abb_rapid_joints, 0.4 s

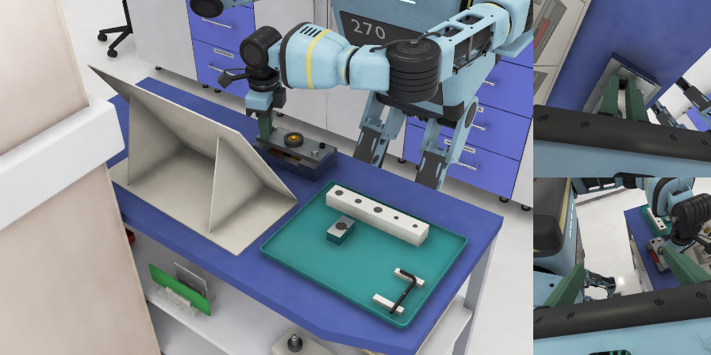R joints 55 60 21 136 -44 86 -12, 262 -233 349, 8 88 -46, 100 -8 3, 110. L joints 109 -2 -92 80 -91 87 14, 452 -93 66, 1 -2 -100, -93 -38 0, 11. Torso joints 456. Base. Camera 1270 663 839, -57 -53 -63, -65 76 -6
T_ROB_R: MoveAbsJ [54.6,60.1,21.1,135.5,-43.8,86.4,-11.6], vmax, fine, tool0;
T_ROB_R: g_MoveTo 110.0;
T_ROB_L: MoveAbsJ [109.3,-1.9,-91.9,80.2,-91.1,86.9,14.2], vmax, fine, tool0;
T_ROB_L: g_MoveTo 11.4;
Set_torso [455.8];
Set_base [0.0,0.0,0.0];

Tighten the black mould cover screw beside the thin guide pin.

T_ROB_R: MoveAbsJ [54.7,60.1,20.9,135.6,-43.8,86.3,-11.5], vmax, fine, tool0;
T_ROB_L: MoveAbsJ [109.5,-1.7,-92.2,80.5,-91.2,87.0,-38.2], vmax, fine, tool0;
T_ROB_L: g_MoveTo 0.4;
Set_base [0.1,0.0,0.0];
